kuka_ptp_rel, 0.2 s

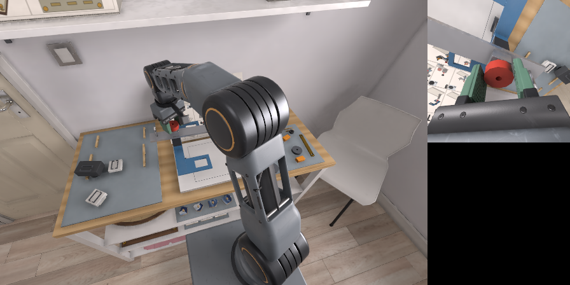R joints -21 21 90 0 70 166, 501 168 283, -1 0 -100, -57 82 0, 44. Torso joints 494. Base. Head -15 50. Camera 14 147 737, 62 -17 -77, -26 -97 0

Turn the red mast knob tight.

GRIP(52.0)
